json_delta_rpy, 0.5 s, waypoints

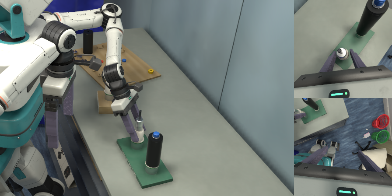R 300 -280 1152, 0 0 -100, 0 -100 0, 128. L 477 122 839, 44 -11 -89, -25 -97 0, 57. Base. Camera 557 -1138 1864, -4 83 -56, 99 12 10

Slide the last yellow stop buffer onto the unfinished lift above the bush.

{"right": {"position": {"x": 0.2, "y": 0.2, "z": 0.0}}, "left": {"position": {"x": -29.7, "y": 19.6, "z": 34.6}}}
